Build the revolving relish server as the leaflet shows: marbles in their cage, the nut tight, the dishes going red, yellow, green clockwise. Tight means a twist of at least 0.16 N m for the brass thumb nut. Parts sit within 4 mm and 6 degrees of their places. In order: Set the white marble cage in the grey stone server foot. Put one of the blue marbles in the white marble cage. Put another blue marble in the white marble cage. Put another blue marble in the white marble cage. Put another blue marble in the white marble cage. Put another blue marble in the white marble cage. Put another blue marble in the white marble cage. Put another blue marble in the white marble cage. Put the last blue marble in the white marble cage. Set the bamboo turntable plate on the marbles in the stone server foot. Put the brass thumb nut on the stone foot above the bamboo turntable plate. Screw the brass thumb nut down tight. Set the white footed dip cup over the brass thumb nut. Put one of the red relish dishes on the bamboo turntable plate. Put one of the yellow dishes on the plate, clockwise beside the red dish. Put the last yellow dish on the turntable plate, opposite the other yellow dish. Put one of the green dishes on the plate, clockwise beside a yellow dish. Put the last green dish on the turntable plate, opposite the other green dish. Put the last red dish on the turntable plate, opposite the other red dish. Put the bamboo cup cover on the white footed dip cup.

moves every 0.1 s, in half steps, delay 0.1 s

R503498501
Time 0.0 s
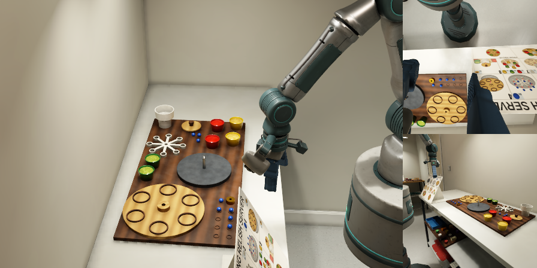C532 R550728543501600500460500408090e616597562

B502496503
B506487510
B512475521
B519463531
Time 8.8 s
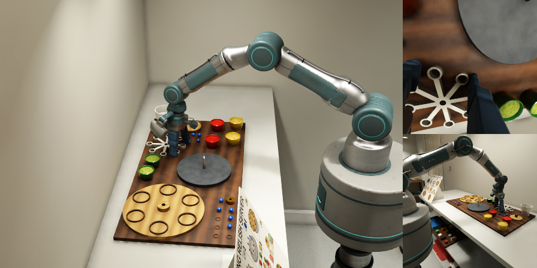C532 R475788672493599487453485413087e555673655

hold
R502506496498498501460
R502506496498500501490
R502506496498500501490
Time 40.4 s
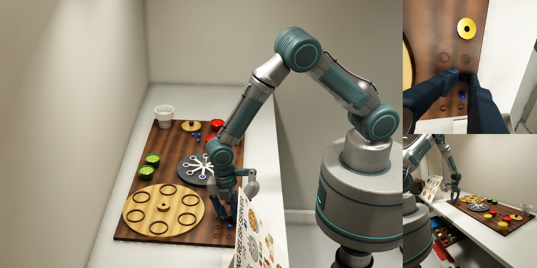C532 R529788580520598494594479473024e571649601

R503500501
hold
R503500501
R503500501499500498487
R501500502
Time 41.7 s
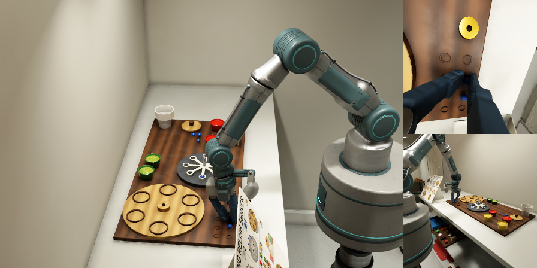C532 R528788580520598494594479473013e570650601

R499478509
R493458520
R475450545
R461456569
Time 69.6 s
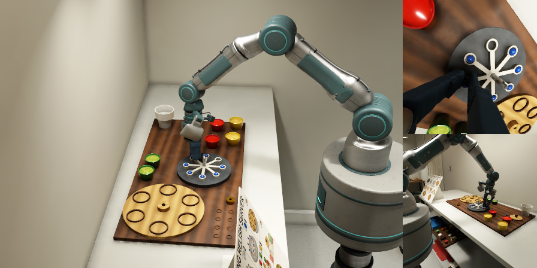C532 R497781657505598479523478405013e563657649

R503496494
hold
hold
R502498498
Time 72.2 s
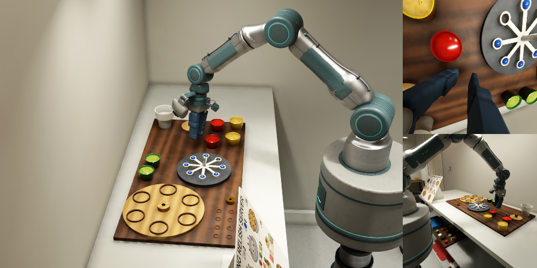C532 R494776685488598482443479421024e569656661

R496500541501536501500
R499500541500536500500
R495500539500538500500
R497500541502538501500
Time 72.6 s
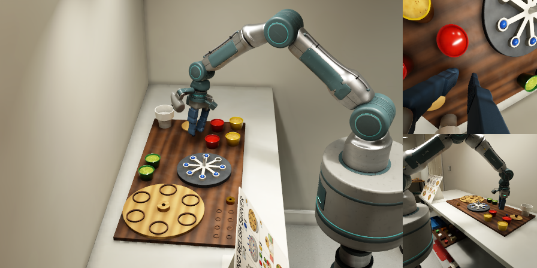C532 R492776694485598486424479438024e570657665

R497500537502534501500
R499498530503528499500
R499498523500522500500
R499498515500514500500
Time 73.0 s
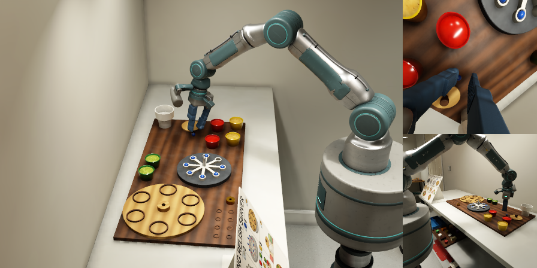C532 R491777702482598490411480458024e570659668

R502498507502508501500
hold
hold
hold
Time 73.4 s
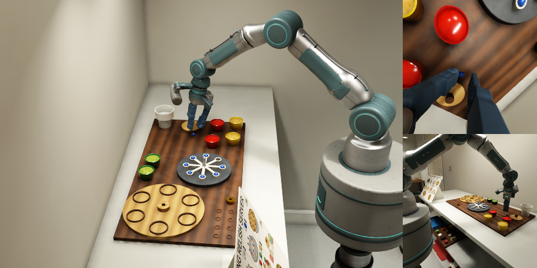C532 R491777704481598492409480465024e570659668

hold
R502518499
R503538497
R503548497
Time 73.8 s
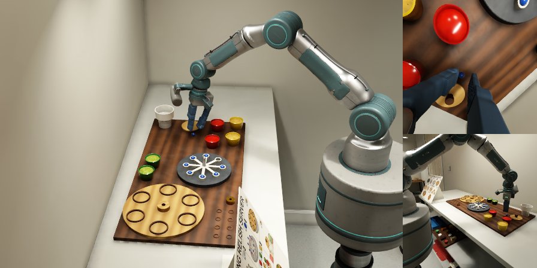C532 R491780704482598492409480464024e570660668

R501540498
R502530499
R501518498
R502508499
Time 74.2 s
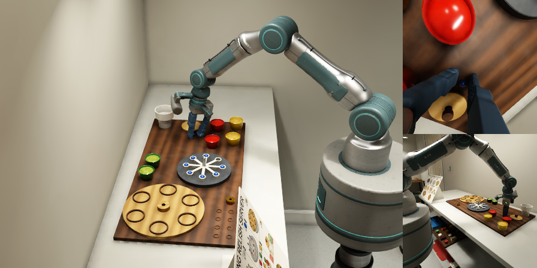C532 R491788704482598492409480464024e567665670

hold
hold
R501500496
R501500496500500500486
R503500497
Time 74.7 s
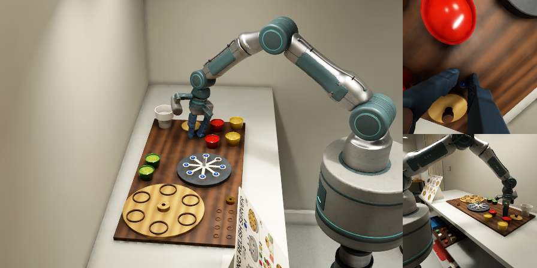C532 R491788704482598492409480464024e567665670

R507500498
hold
R504500499499500502495
hold
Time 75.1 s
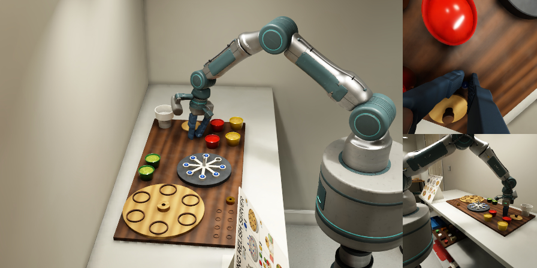C532 R492788704482598492409480464014e567665670

R502500499500500500495
hold
hold
R502476499
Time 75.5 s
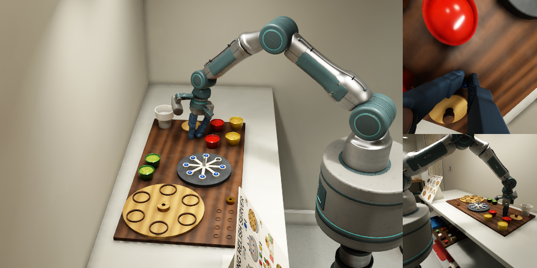C532 R492788704481598492409480465013e567665670

R504454495
R510440480
R520444458
R531458434
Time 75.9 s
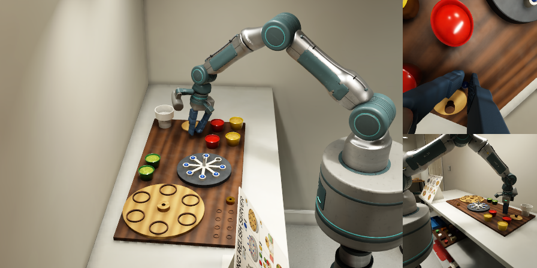C532 R492782703481598492409480465013e569660668

R540472414
R546486403
R548490401
R548492401
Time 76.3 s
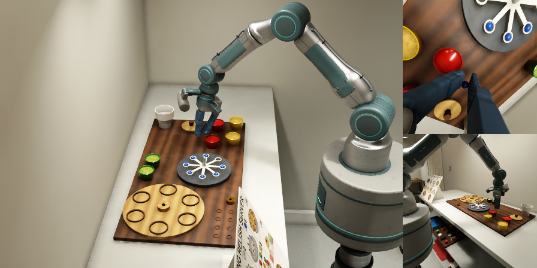C532 R500776687481598493409480465013e575649659

R548492401
R548494401
R548498403
R542510416
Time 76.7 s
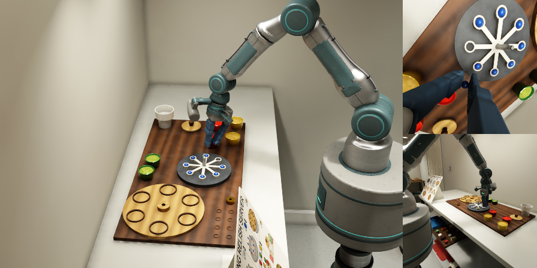C532 R509775667481598493409480465013e580640649

R533520432
R519526462
R509526484
R505516497
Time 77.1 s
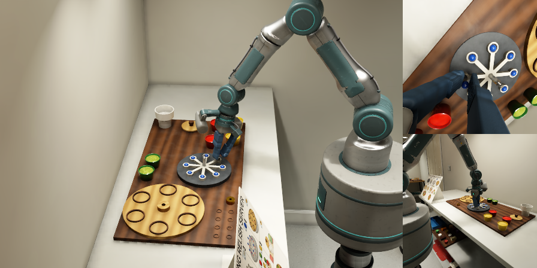C532 R516779653482598493409480465013e581638643

hold
hold
hold
hold
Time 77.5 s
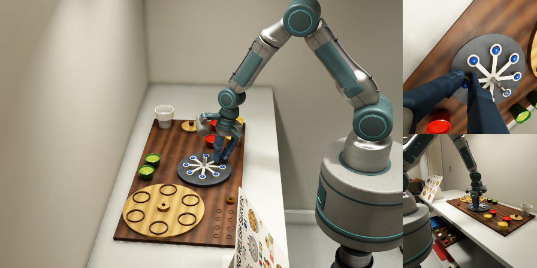C532 R516781653482598492409480465013e580639643

R499498498500500500511
R497498497
hold
hold
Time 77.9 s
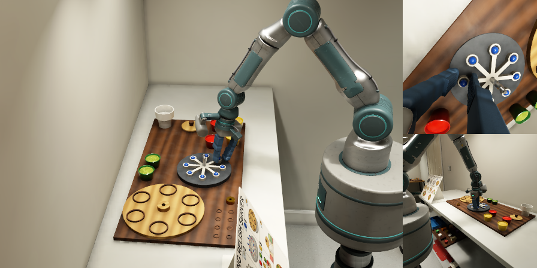C532 R516781653482598492409480465024e579639643

hold
hold
hold
hold
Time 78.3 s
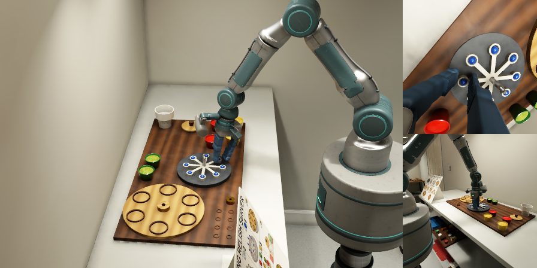C532 R516781653482598492409480465024e579639643

hold
hold
hold
R501472498499500502528
R499446498
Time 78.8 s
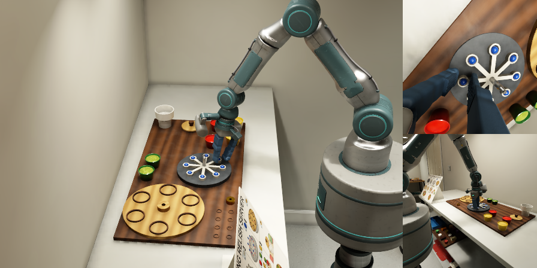C532 R516781653482598492409480465024e579639643

R494428490500500500500
R484432475501504496500
R460452448502508494500
R439476426502512492500
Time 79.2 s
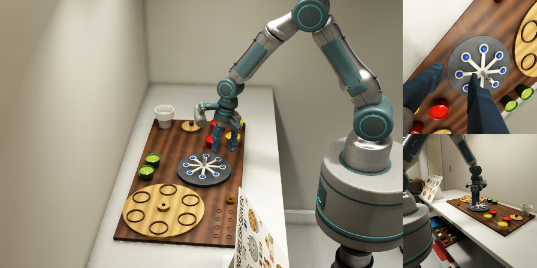C532 R514769651482598492408480466052e586634640

R430494412502514492500
R429500409504514493500
R432500409501514494500
R433502411501514494500
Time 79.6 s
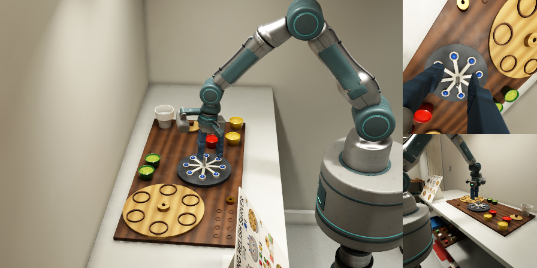C532 R500766634487599496404487474052e579638631

R431502412501514494500
R430502411501514492500
R430502411499514492500
R429504412499514494500
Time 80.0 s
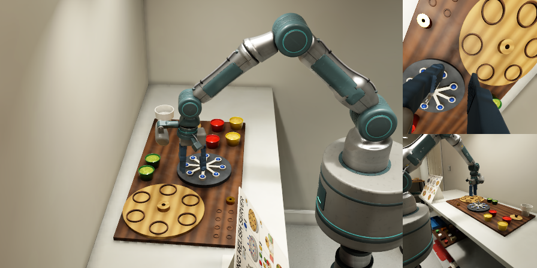C532 R486767616493600499402493483052e568647621

R430506411501514494500
R434510415501512494500
R445522429498510496500
R459530449498508498500
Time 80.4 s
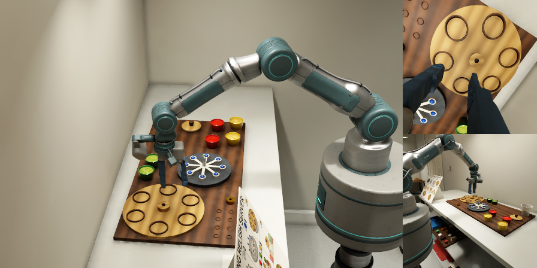C532 R471769598499600500400499493052e557663611

R477528473
R492518490500502500500
R502506500
hold
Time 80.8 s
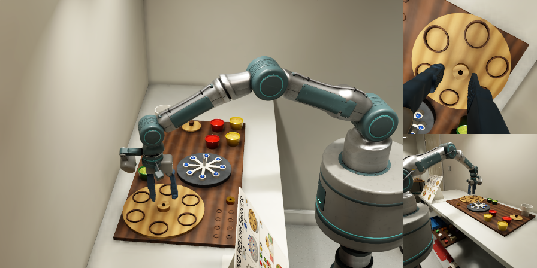C532 R465775590501600500400501497052e551674607

R502498502
hold
R502500502
R502514504
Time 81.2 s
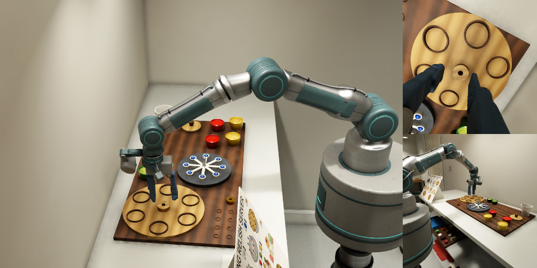C532 R465775590501600500400501497052e551674607

R502532508498500502500
R502540508
R504534504
R504526502
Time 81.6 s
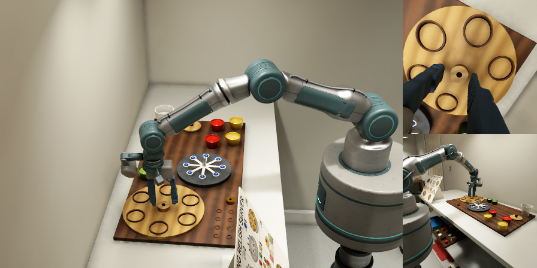C532 R465781591501600499400501497052e550677608

R504518502
R502508502
hold
hold
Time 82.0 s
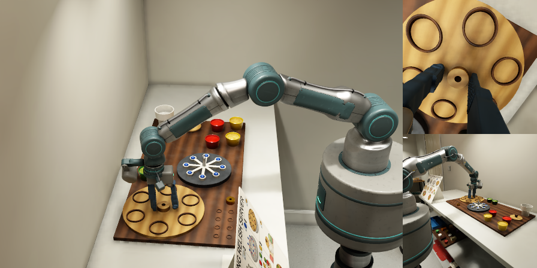C532 R465785591501600499400501497052e549679607

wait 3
R504496504
hold
hold
R502496502
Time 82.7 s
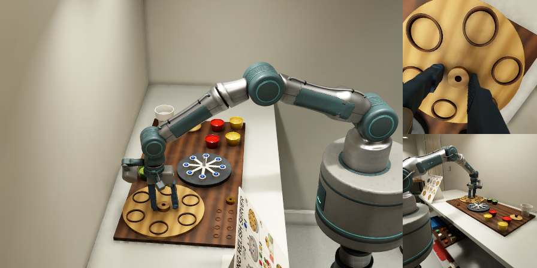C532 R465785591500600499400500497052e549679608

hold
R502496502500500500460
R506498502500500500460
R508498502500500500460
R506496502500500500460
hold
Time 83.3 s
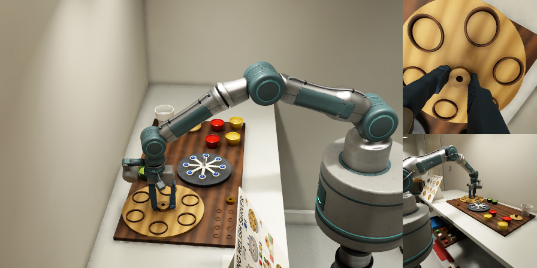C532 R465785592500600499400500497041e549678608

hold
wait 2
R504474502
R506450508
R513422522
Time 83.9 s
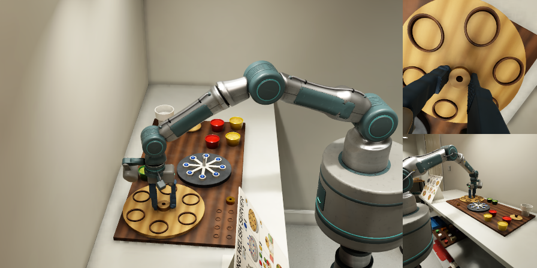C532 R466783592501600499400501497041e550677608

R527412539
R538414559
R546430571
R552450584
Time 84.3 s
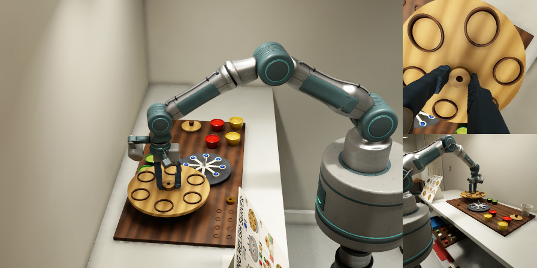C532 R471768601500600499400500497041e556664612

R553464588
R557474592
R557478592
R559482594
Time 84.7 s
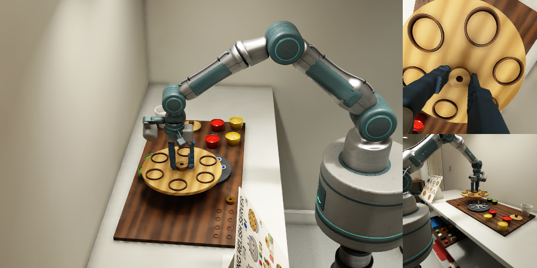C532 R482762618500600499400500497041e564651621

R559484594
R559488592
R555492588
R546506573
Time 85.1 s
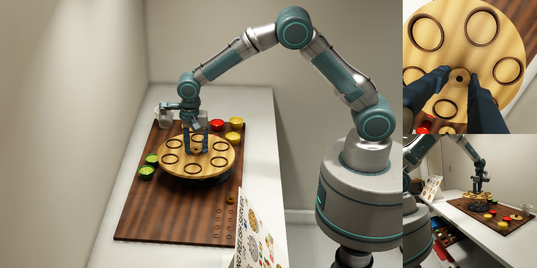C532 R493760637500600498400500497041e572643630

R536520555
R519522529
R510516508
hold
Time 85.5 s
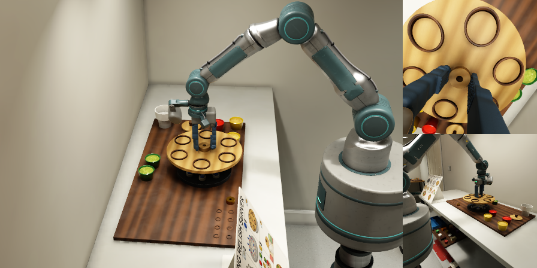C532 R499764647500600499400500497041e575642635

R502498498
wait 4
R502494498
hold
hold
R502496498
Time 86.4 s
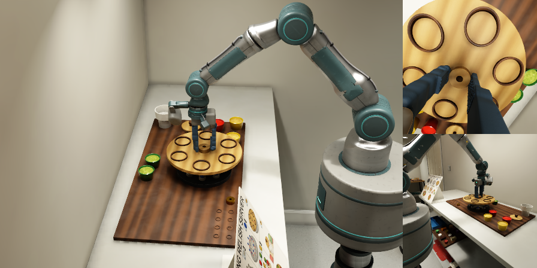C532 R499765647500600499400500497041e574642635

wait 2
R502506498
R502518496
R502526496
R502524498
